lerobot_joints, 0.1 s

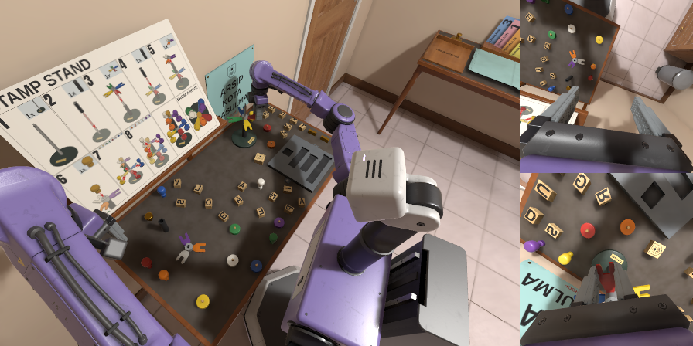R joints 108 69 83 69 -43 -126 5, 523 -537 903, 0 0 -100, -64 77 0, 29. L joints 156 21 39 57 26 -147 78, 492 251 1197, 0 0 -100, 0 100 0, 94. Torso joints 596. Base. Camera 209 272 1673, 18 -55 -81, -91 -41 8
{"right_j1.pos": 107.7, "right_j2.pos": 69.3, "right_j3.pos": 82.7, "right_j4.pos": 69.3, "right_j5.pos": -42.9, "right_j6.pos": -126.1, "right_j7.pos": 4.7, "right_grip.pos": 31, "left_j1.pos": 156.2, "left_j2.pos": 21.2, "left_j3.pos": 39.5, "left_j4.pos": 57.0, "left_j5.pos": 25.9, "left_j6.pos": -147.1, "left_j7.pos": 78.4, "left_grip.pos": 100, "t1.pos": 596.1, "forward.pos": 0.0, "left.pos": 0.0, "turn_left.pos": 0.0}

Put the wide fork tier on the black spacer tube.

{"right_j1.pos": 102.8, "right_j2.pos": 70.7, "right_j3.pos": 84.4, "right_j4.pos": 71.2, "right_j5.pos": -46.8, "right_j6.pos": -120.6, "right_j7.pos": 2.1, "right_grip.pos": 0, "left_j1.pos": 156.2, "left_j2.pos": 21.0, "left_j3.pos": 39.3, "left_j4.pos": 56.7, "left_j5.pos": 26.2, "left_j6.pos": -147.5, "left_j7.pos": 78.5, "left_grip.pos": 100, "t1.pos": 595.1, "forward.pos": 0.0, "left.pos": 0.0, "turn_left.pos": 0.0}
